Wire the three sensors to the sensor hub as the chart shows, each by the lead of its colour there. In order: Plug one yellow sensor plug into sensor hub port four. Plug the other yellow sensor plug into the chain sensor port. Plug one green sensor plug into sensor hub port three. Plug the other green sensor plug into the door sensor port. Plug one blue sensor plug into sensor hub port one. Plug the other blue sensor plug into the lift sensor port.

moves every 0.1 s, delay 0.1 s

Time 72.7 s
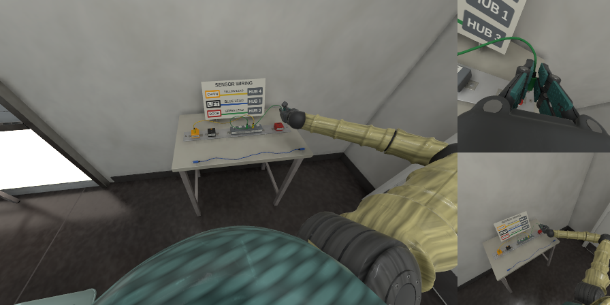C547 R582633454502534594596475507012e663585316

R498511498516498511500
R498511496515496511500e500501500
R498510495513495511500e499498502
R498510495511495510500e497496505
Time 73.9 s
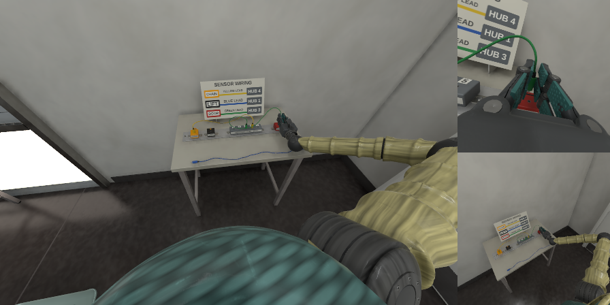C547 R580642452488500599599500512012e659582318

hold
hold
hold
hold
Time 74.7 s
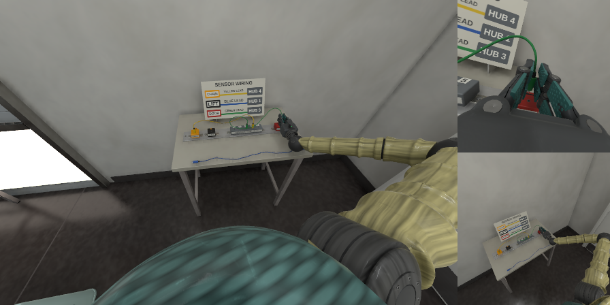C547 R582642452488500599599500512012e660582319

hold
R498499499
R499501499
R501502499
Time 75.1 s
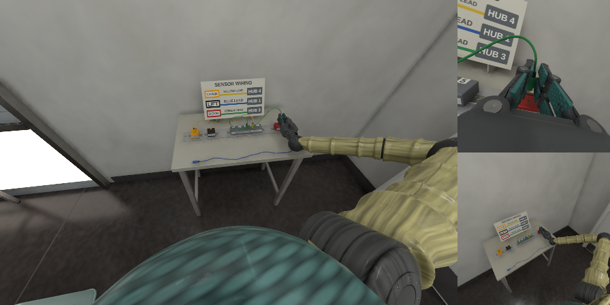C547 R581642452488500599599500512012e659582319

R502503499
R502504499
R501504500
R501504500
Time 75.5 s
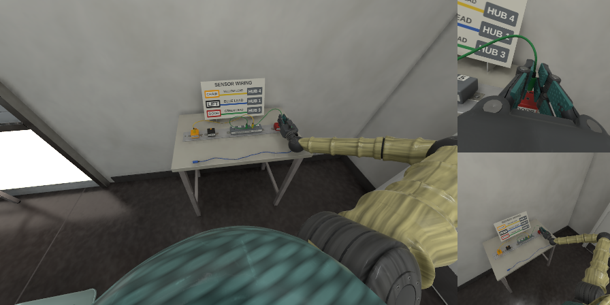C547 R582644452488500599599500512012e659580320

R501504500
R502505499
R501505500
R500505500
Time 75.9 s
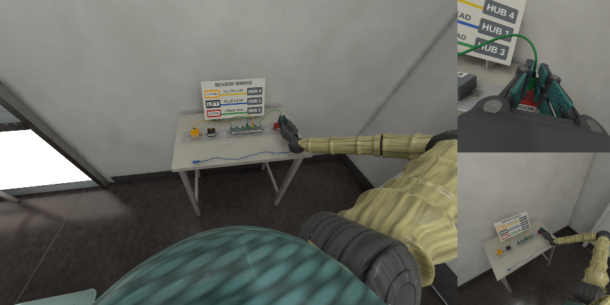C547 R583646452488500599599500512012e658577324

R499504500
R500505499
R500505500
R500506500
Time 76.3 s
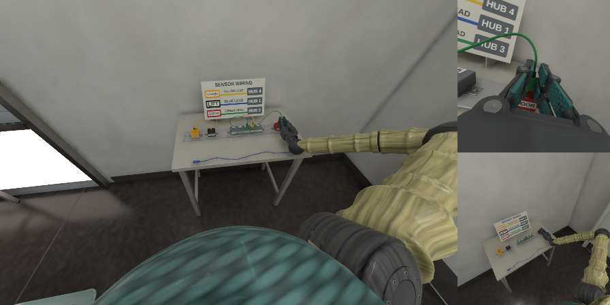C547 R584648453488499599599500512012e655573328

R500507500
R500508500
R500509500
R500510500
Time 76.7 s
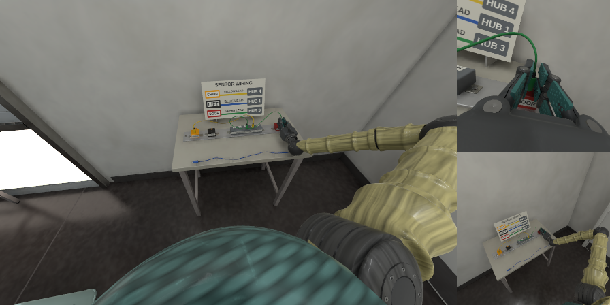C547 R584649453488498599599500512012e654571331

R500508500498500500500
hold
hold
R499502499
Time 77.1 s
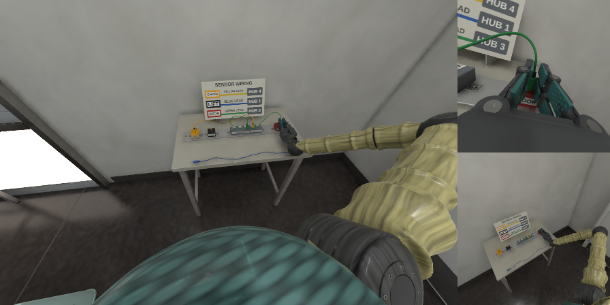C547 R584650453488499599599500512012e653571332

R498499499
R498498499
R497497499
hold
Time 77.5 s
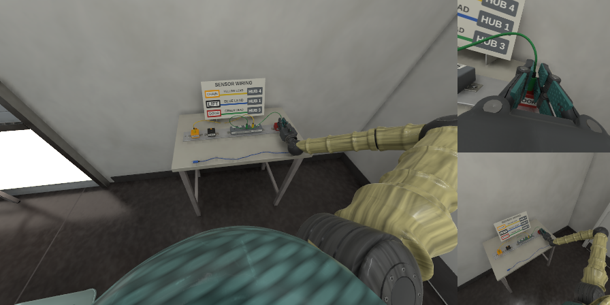C547 R583650452488500599599500512012e654572329

hold
R498498499500500500500
hold
hold
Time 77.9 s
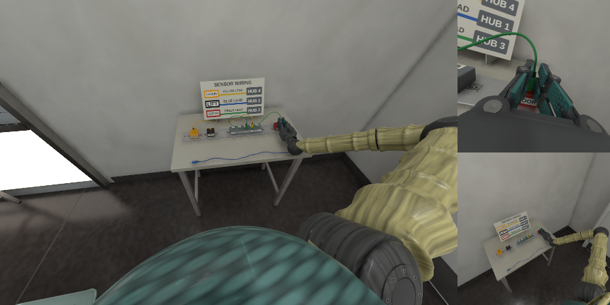C548 R581650451488501599599500512012e652572328

hold
hold
hold
hold
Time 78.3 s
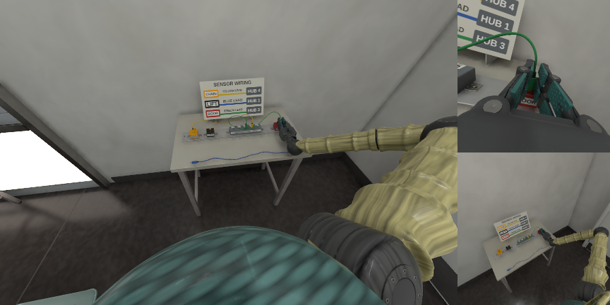C548 R581650451488501599599500512012e652572327

hold
R498498498500500500515
hold
hold
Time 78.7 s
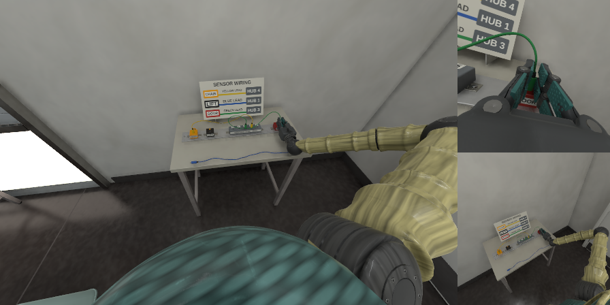C548 R580650451488501599599500512019e651572327

hold
hold
hold
R501501500
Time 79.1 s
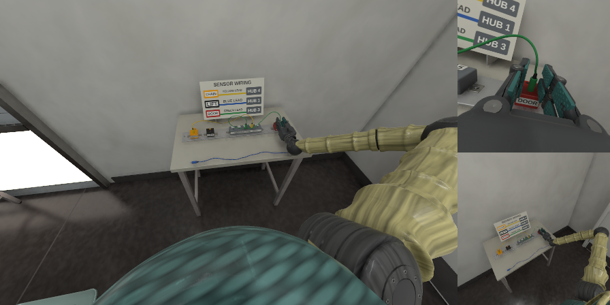C548 R580649451488501599599500512027e652572327

hold
hold
hold
hold
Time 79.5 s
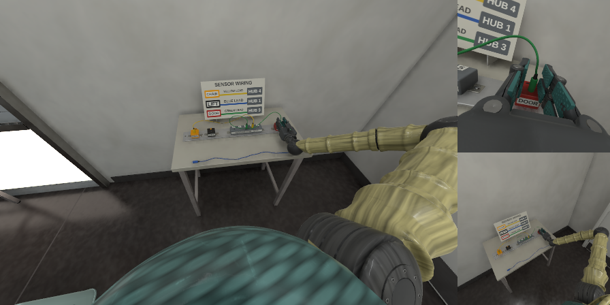C547 R583649452488501599599499512027e655572329

R503502500
R502502500501499501500
hold
hold
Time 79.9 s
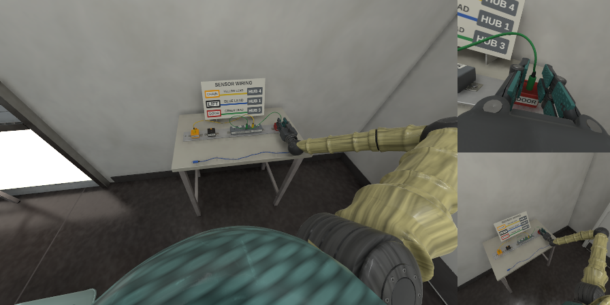C547 R583650452487500599599500513027e654572329

hold
hold
R498497497
R498496495
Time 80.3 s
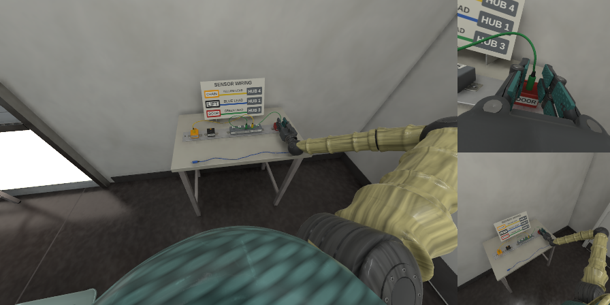C547 R582650452487500599599500513027e654573327

R499496492
R501496491500501499500
R502496489497502496500e520542461
R502495487494503493500e519547456
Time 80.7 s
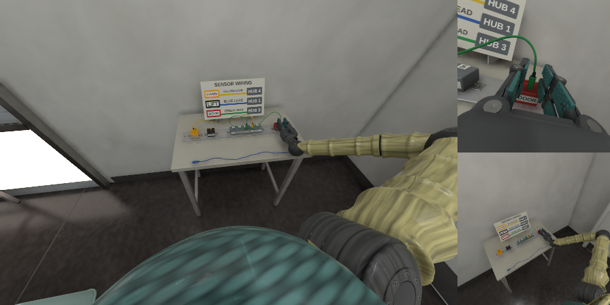C547 R583649449489501599599499511027e660584317

R505495486491504490500
R504493487488504489527
R504493488486504488500
R504491488485503489500
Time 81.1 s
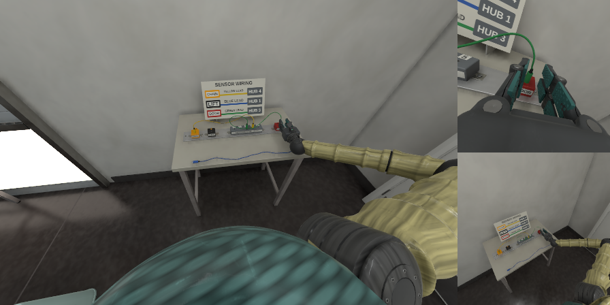C547 R585646443496518598599485506044e666593305

R504489489485502490500
R504488490484501490500
R504490490483498491500
R505492489483496492500
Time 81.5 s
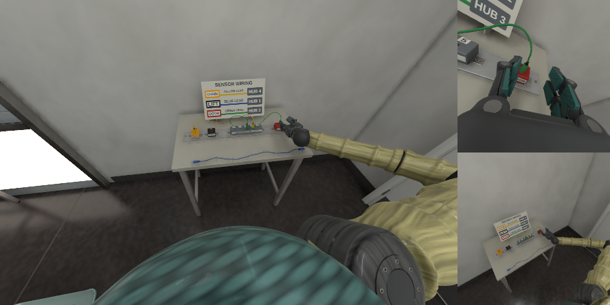C547 R587642439502540592596472510054e668591301

R506494487483495492500
R507496486484493493500
R507498486484491494500
R507499486485490494500
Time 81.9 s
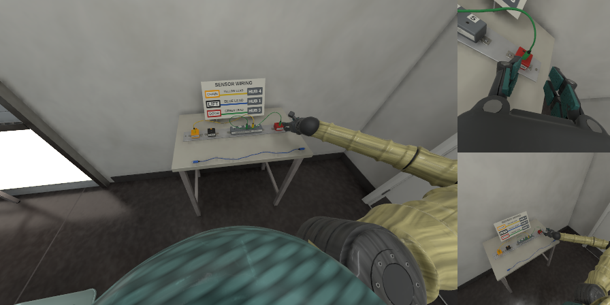C547 R590640433500561579591467526054e669591296

R507501486485489494500
R507501486486488495500
R507501486487487495500
R508502486488486495500
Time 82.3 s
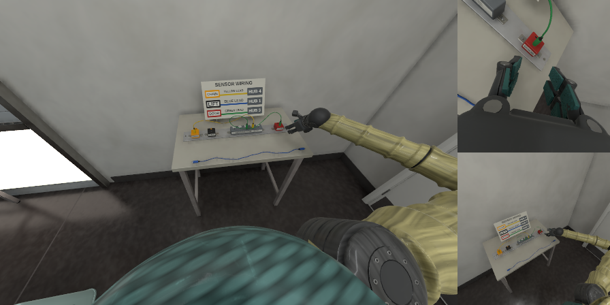C547 R593640427492576564581468548054e670590293

R508503486488486495500
R508504486488486495500
R508504486489485494500
R508504486490485494500
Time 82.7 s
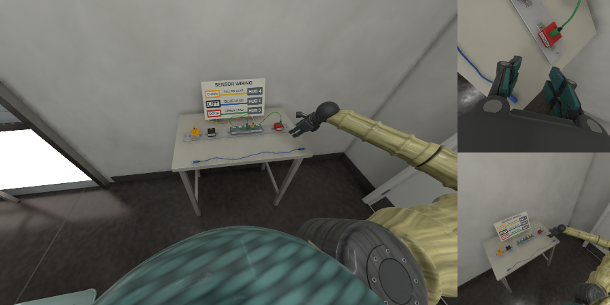C547 R597641420486587548566472570054e671590291

R507505486490485494500
R506506487490485494500
R506507488491485494500
R506509488491484494500
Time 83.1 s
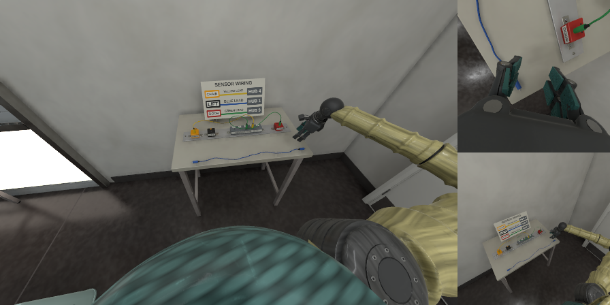C547 R599644414484594531546479586054e670589292

R505510488492484493500
R504511490492484493500
R503512492492484493500
R501513493493484493500
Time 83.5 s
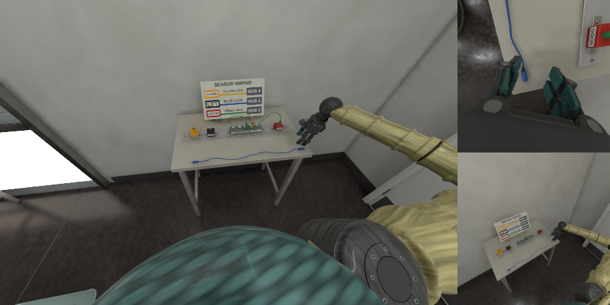C547 R601649409488598516521487597054e668586296

R500513495493484493500
R500512496493484493500
R500509497494485493500
R499505498495487494500
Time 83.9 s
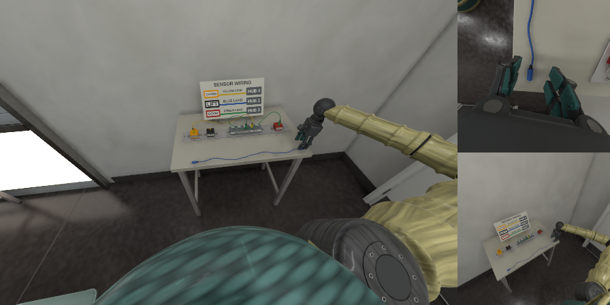C548 R601654407495600504496496600054e665584302

R499502499497492496500
R498500499499497498500
hold
R499500499
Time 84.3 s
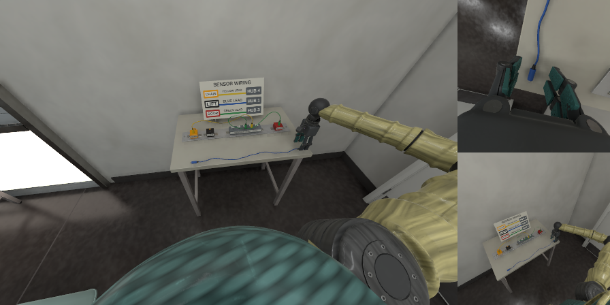C548 R601655407500600500485500599054e663583304

hold
hold
hold
hold
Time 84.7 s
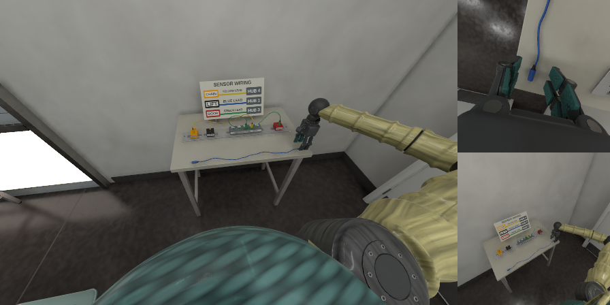C548 R601655407500600500486500599054e664583304

hold
hold
R498500499
hold
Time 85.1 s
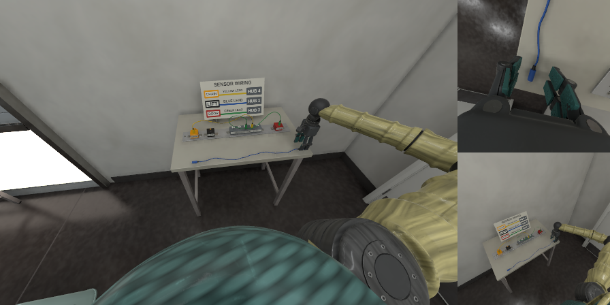C548 R602655407500600500486500599054e665583305

hold
R500501500500500500482
R499507500500499500500
R499513500
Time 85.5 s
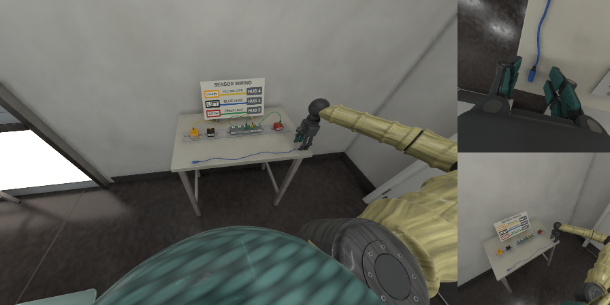C547 R602655407500600500485500599050e665583305

R499516500
R499516499501499499500
R499512499
R499506499
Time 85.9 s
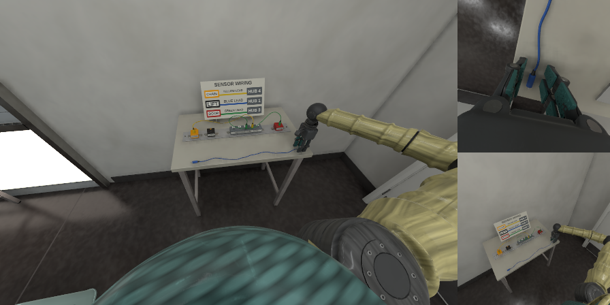C547 R602662407501600500484500599036e665582306

R499502500
hold
R499500499500500500463
hold
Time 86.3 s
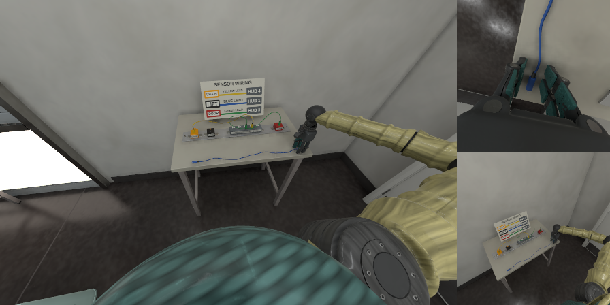C547 R602664407500600500484500599036e664582306

hold
hold
R499499500
hold
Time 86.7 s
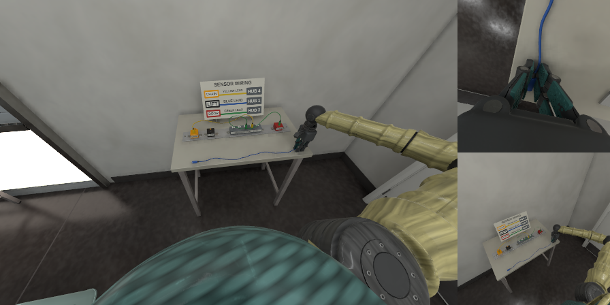C548 R601664407500600500484500599012e664582306

hold
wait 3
R498499499
hold
hold
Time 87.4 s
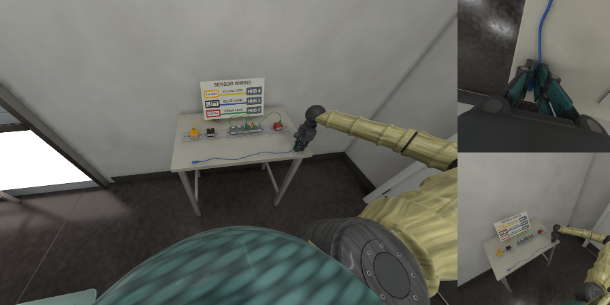C548 R601663407500600500484500599012e664582306

hold
R499494500
R498488500500501500500
R494479502502505502500
R489472506503510505500
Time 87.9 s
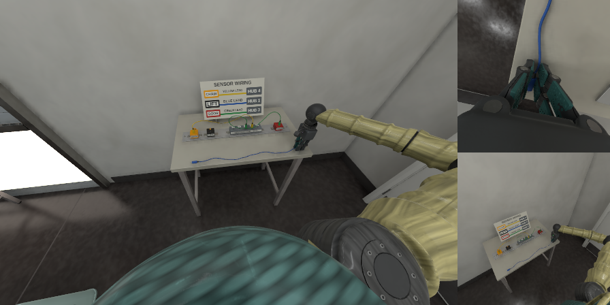C548 R600660407500600501486499599012e664583305

R484469508505514506500
R481469510506516507500
R477472511506516507500
R474476511507516507500
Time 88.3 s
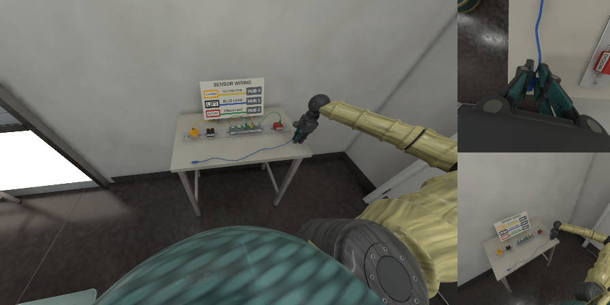C548 R593646411491599510508491599012e664583305

R470482510507516506500
R468487510508516506500
R467491510508516506500
R467494508508516506500
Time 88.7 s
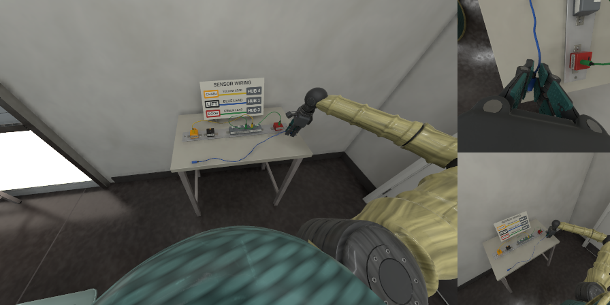C548 R580639416487596523533482593012e662582309

R467496508509516506500
R468499508510515506500
R469501507510515506500
R470501507510515506500
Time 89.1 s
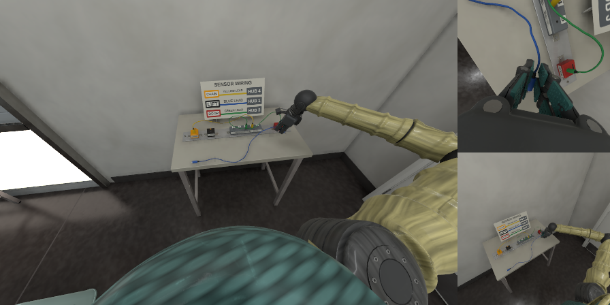C547 R567637420486591539555474579012e662579315

R470501507510515506500
R470503506511515506500
R470503505512514505500
R468501504512514505500
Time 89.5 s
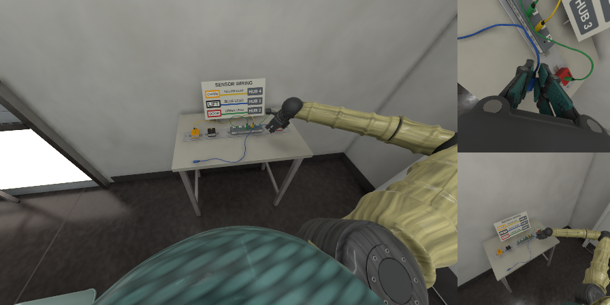C547 R555637424489582556574469560012e658576324

R467500503512514505500
R467501503513513505500
R467501502514512505500e476496533
R468501502515511505500
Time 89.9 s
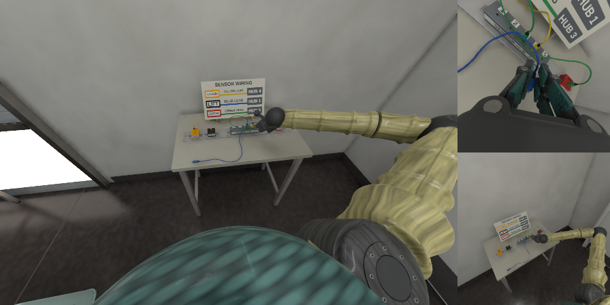C547 R541638425497570571586466537012e649572337

R469502502515510505500
R468501501516509506500
R468500501516507507500
R468500502517505507500
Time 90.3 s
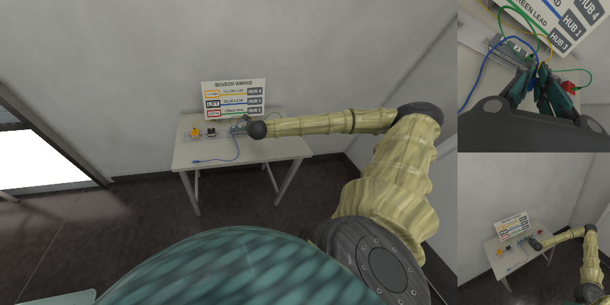C547 R527639426502552586593468517012e636572352

R469502504517502508500
R469503506517500509500
R472503509516499510500
R475503512516498511500
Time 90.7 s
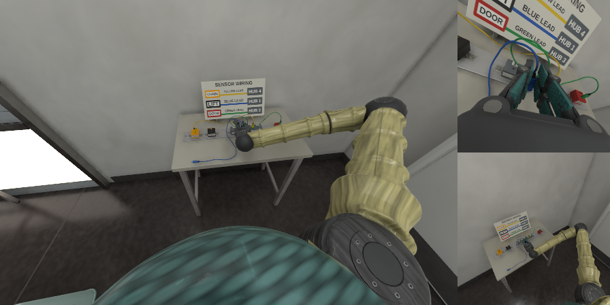C547 R513639428500529596597478507012e623576363

R481503518515496511500
R488503522513495511500
R494503521511495510500
R499503518508496508500
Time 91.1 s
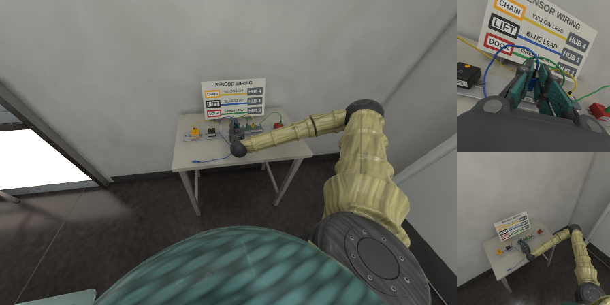C547 R506641437491508599599493509012e617581367

R501501513505497506500
R501500508503498503500
R501500504
hold
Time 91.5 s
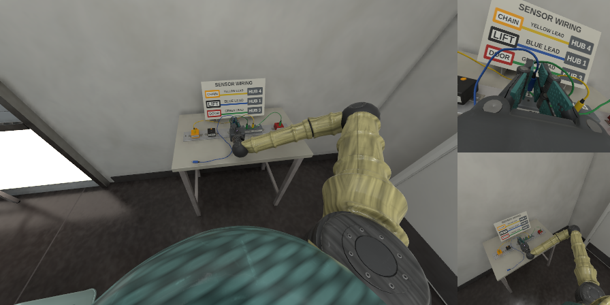C547 R506642442487500599599499513012e617583367

hold
hold
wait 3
R500500500
R501502500
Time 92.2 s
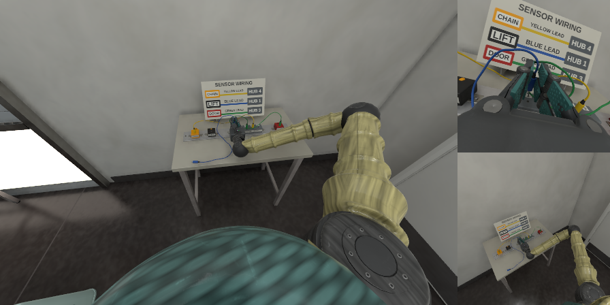C547 R506642442487500599599499513012e617583367

R502504500
R502504500e502506498
R502504500e502506498
R502505499e499503500
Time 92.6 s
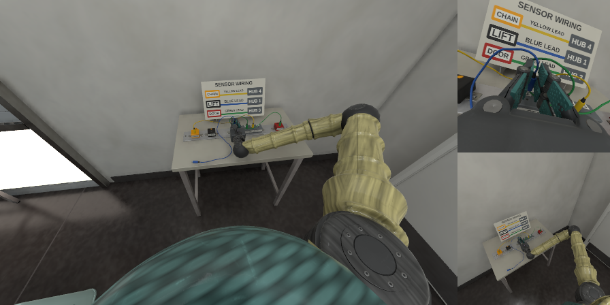C547 R507644442487500599599499513012e618585366

R501505499
R501505500
R501505500
R500505500
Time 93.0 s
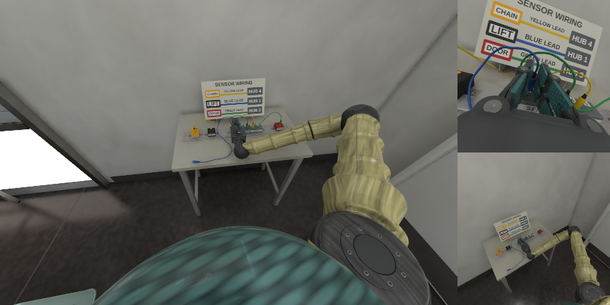C547 R507646442487500599599499513012e618585366

R500504500
R500505499
R500505499
R500506500
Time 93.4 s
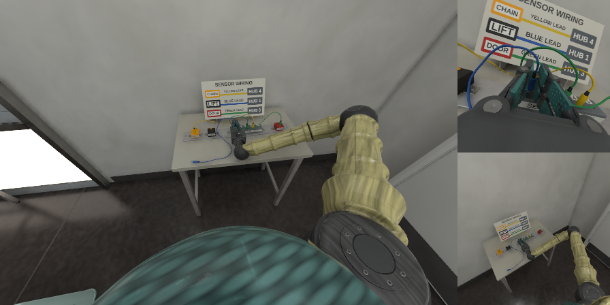C547 R507648442487499599599500513012e617586367

R500507500
R500508500
R500509500499500500500
R501510500
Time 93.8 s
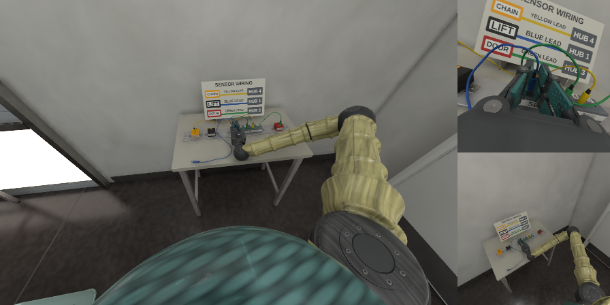C547 R507649443487499599599500513012e616587368

R501510500
R500507500
hold
hold
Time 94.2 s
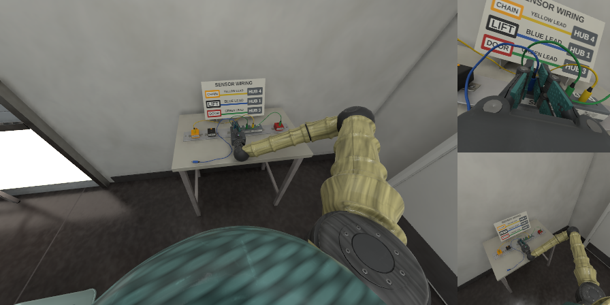C547 R507650443487499599599500513012e616587368

R500503500
R500499500
R500498500
R500497499
hold
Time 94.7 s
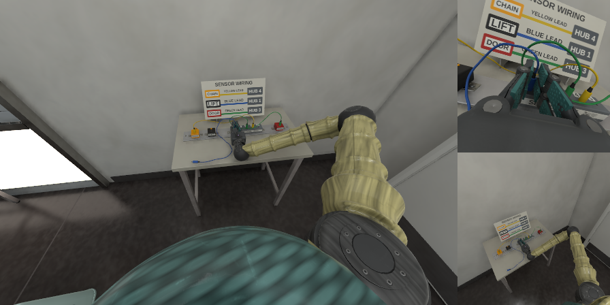C547 R507650442487500599599500513012e616586367

hold
R500499499
hold
R500499499500500500500
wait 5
R500499499500500500515
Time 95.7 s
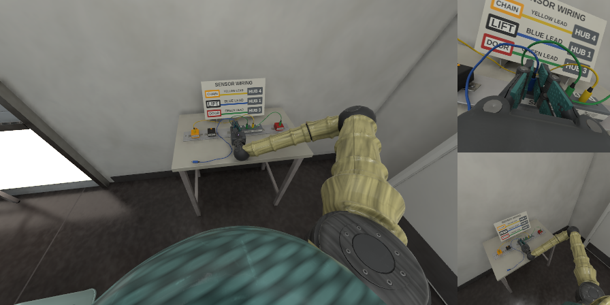C547 R507650442487500599599500513012e617586367

hold
hold
hold
R499500500
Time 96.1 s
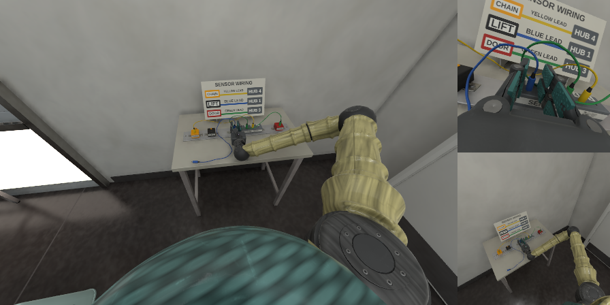C547 R507650442487500599599500513027e617586367

hold
hold
R500498496
R501495492
R501493487501500499500
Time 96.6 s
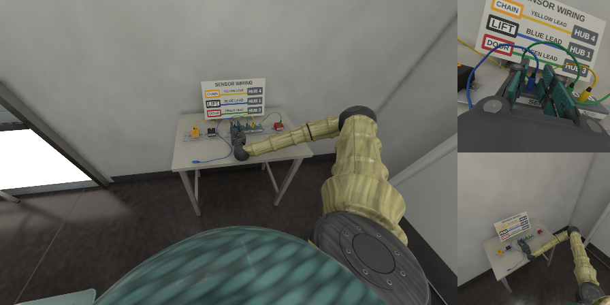C547 R508649441487500599599500513027e617586366

R501490482500501500500
R499484479495502503500
R496477479491503505500
R493473483488504507500
